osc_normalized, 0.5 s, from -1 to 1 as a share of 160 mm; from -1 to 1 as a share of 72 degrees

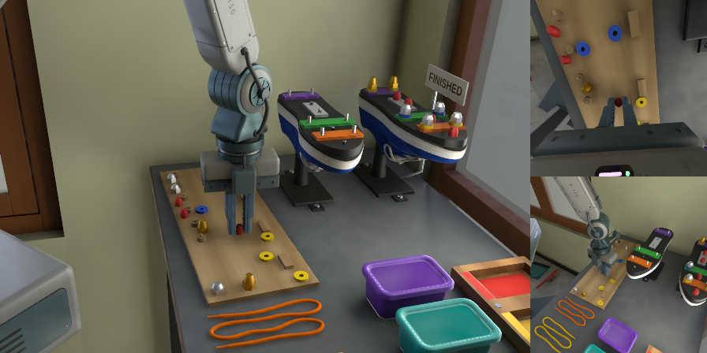R 475 -120 793, 0 0 -100, 71 -70 1, 13. Base. Camera -107 -527 1229, 76 47 -44, 54 -84 3

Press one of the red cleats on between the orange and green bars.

[0.114, -0.072, 0.579, -0.001, -0.001, 0.007, 1.00, 0.000, 0.000, 0.000]
